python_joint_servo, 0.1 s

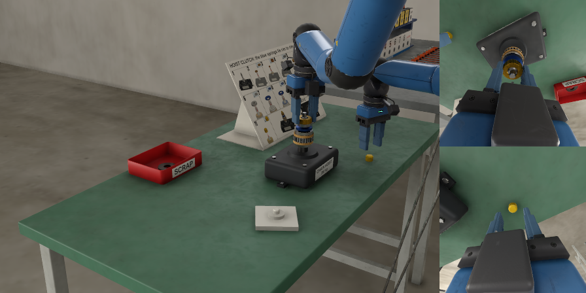R joints 1 15 70 0 -85 -1, 520 -225 56, 0 0 -100, 0 -100 0, 45. L joints -24 29 68 0 -97 -168, 563 0 166, 0 0 -100, 20 98 0, 40. Torso joints 842. Base. Camera -528 917 650, 80 -47 -37, -51 -86 -1
right.servo_j([0.019, 0.254, 1.227, -0.002, -1.481, -0.022])
right.gripper.move(0.045)
left.servo_j([-0.418, 0.508, 1.185, 0.000, -1.693, -2.927])
left.gripper.move(0.040)
torso.move(0.842)
base.move(0.000, 0.000, 0.000)

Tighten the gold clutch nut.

right.servo_j([0.018, 0.255, 1.225, -0.002, -1.481, -0.021])
left.servo_j([-0.416, 0.509, 1.183, 0.000, -1.692, -2.928])
left.gripper.move(0.055)
